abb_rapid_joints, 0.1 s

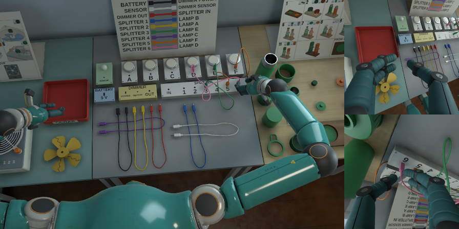R joints 124 105 -120 97 -65 31 61, 566 -465 88, 54 21 -82, -50 86 -12, 16, tips 0 -17 145, 12 12 145, -12 21 147. L joints 70 112 -27 135 -76 53 -45, 448 237 233, 49 -36 -80, -26 -93 26, 20, tips 0 19 145, 12 -18 147, -12 -19 147. Torso joints 392. Base. Camera -19 -120 1270, 37 -3 -93, -8 -100 0
T_ROB_R: MoveAbsJ [123.8,104.8,-119.9,97.4,-65.3,31.3,61.1], vmax, fine, tool0;
T_ROB_R: g_MoveTo 16.5;
T_ROB_R: Set_thumb [0.0,-17.0,144.8];
T_ROB_R: Set_index [11.5,12.3,144.9];
T_ROB_R: Set_middle [-11.5,20.7,146.7];
T_ROB_L: MoveAbsJ [70.3,111.8,-27.3,134.8,-76.0,53.0,-45.3], vmax, fine, tool0;
T_ROB_L: g_MoveTo 20.4;
T_ROB_L: Set_thumb [0.0,19.2,145.5];
T_ROB_L: Set_index [11.5,-18.0,146.5];
T_ROB_L: Set_middle [-11.5,-18.7,146.8];
Set_torso [392.1];
Set_base [0.0,0.0,0.0];

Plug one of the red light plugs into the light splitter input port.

T_ROB_R: MoveAbsJ [128.2,110.7,-116.0,101.5,-68.5,40.0,57.9], vmax, fine, tool0;
T_ROB_R: g_MoveTo 20.9;
T_ROB_R: Set_thumb [0.0,-19.6,145.6];
T_ROB_R: Set_index [11.5,18.3,146.9];
T_ROB_R: Set_middle [-11.5,19.5,147.0];
T_ROB_L: MoveAbsJ [78.0,94.4,-29.7,140.7,-96.9,67.1,-28.0], vmax, fine, tool0;
T_ROB_L: g_MoveTo 20.1;
T_ROB_L: Set_thumb [0.0,19.4,145.5];
T_ROB_L: Set_index [11.5,-17.7,146.5];
T_ROB_L: Set_middle [-11.5,-19.1,146.8];
Set_torso [391.0];
Set_base [0.0,-0.1,0.0];
